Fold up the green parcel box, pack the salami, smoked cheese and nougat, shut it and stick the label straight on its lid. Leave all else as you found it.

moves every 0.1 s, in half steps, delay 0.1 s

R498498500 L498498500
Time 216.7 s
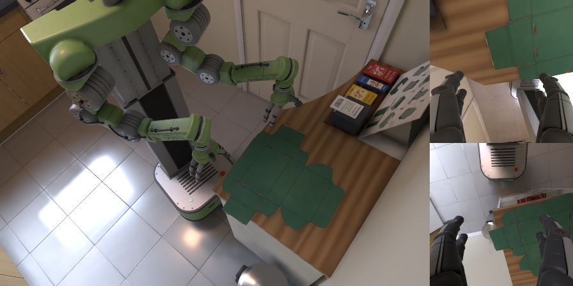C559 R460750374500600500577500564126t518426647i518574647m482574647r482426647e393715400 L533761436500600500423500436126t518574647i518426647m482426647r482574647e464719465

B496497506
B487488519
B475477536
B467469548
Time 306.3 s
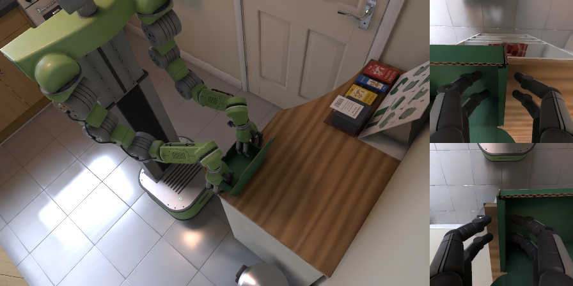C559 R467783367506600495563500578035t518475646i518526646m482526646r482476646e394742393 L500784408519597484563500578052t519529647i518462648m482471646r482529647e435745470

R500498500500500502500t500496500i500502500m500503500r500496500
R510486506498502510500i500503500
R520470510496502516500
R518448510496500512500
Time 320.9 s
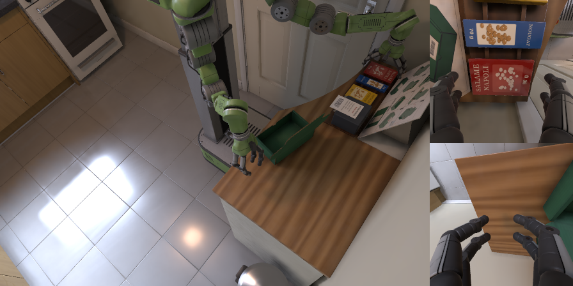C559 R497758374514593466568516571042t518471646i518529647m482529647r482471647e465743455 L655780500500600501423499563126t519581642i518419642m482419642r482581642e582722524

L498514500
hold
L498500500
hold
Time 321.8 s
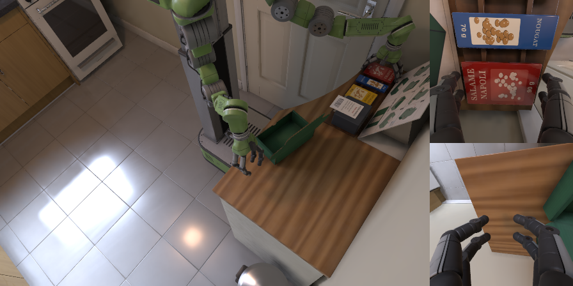C559 R497758374514593466568516571042t518471646i518529647m482529647r482471647e465743455 L655785500500600500423500563126t519577645i518422645m482423645r482578644e582724525

Li500506501m500504501r500495501
Lt500498501i500505501m500505501r500495501
Lt500497501i500505500m500505500r500494500
Lt500496500i500500501m500505500r500499500
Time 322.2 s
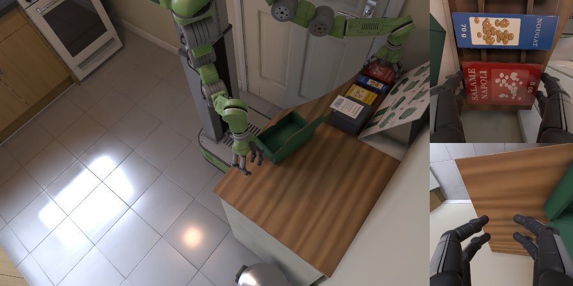C559 R497758374514593466568516571042t518471646i518529647m482529647r482471647e465743455 L655785500500600501423500563126t519574646i518429646m482428647r482573646e582724524

Lt500498501i500502501m500502501r500497501
Lt500495502i500510503m500509503r500489504
Lt500491504i500519504m500517505r500481505
L498496502t500487504i500522504m500522505r500477505
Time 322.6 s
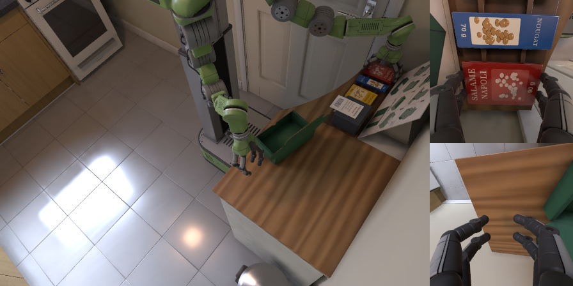C559 R497758374514593466568516571042t518471646i518529647m482529647r482471647e465743455 L655785500500600501423500563126t519573647i518430647m482429647r482572646e582724524

L498486502
L496470502
L484432504500502500500r500478505
L466404503500506500500
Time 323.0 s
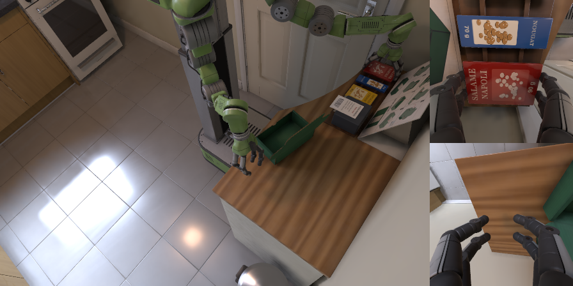C559 R497758374514593466568516571042t518471646i518529647m482529647r482471647e465743455 L655780500500600501423500564125t519572647i518431647m482430647r482571646e582724525

L436412485498522496500
L409440462498538494500
L393464446498546494500
L391478438498550494500
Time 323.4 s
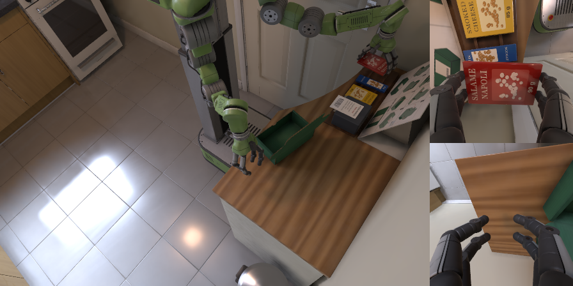C559 R497758374514593466568516571042t518471646i518529647m482529647r482471647e465743455 L641764495505600498436505577125t519572647i518431647m482430647r482571646e571724525

L389486436498552494500
L391486438498550494500
L389486438496550494500
L389486438496552494500
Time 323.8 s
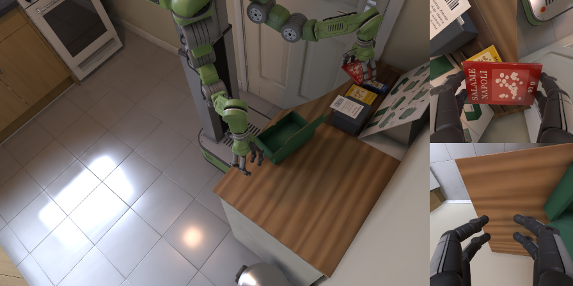C559 R497758374514593466568516571042t518471646i518529647m482529647r482471647e465743455 L618761482510599494469509595125t519572647i518431647m482430647r482571646e554729525

L389486438496552494500
L389486438498552494500
L391488436498552494500
L393492434500552494500
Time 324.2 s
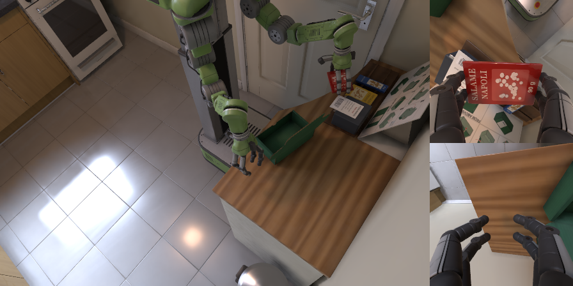C559 R497758374514593466568516571042t518471646i518529647m482529647r482471647e465743455 L595758468513598488507512599125t519572647i518431647m482430647r482571646e541731526

L395498430502552496500
L397504426504550498500
L399508424508550500500
L401512422510550500500
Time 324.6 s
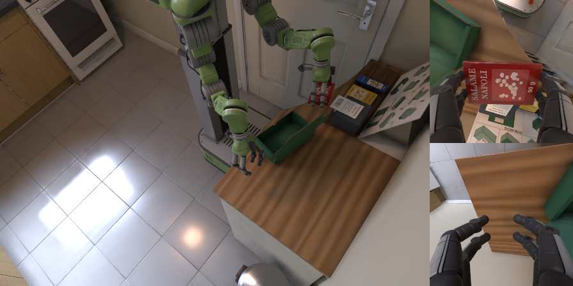C559 R497758374514593466568516571042t518471646i518529647m482529647r482471647e465743455 L573758453511598486542508590125t519572647i518431647m482430647r482571646e534731524

L402512420510550500500
L402512420510550500500
L404516420510544502500
L408522418510536504500
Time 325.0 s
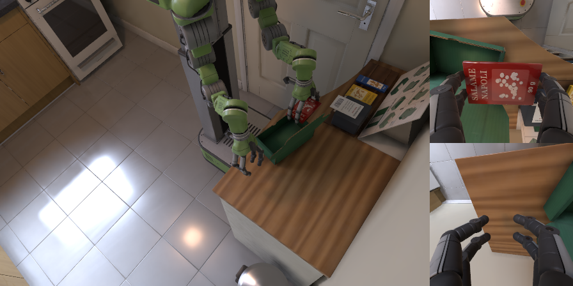C559 R497758374514593466568516571042t518471646i518529647m482529647r482471647e465743455 L553761436508599492571500570125t519572647i518431647m482430647r482571646e531728513

L414530414512524508500
L426534419512512512500
L455522449508504508500
L482508482
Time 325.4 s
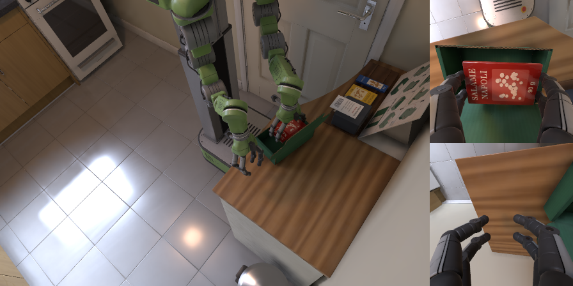C559 R497758374514593466569516571042t518471646i518529647m482529647r482471647e465743455 L536768419501600501581498559125t519572647i518431647m482430647r482571646e528724495

hold
hold
Le500480508
L500498502498500502500
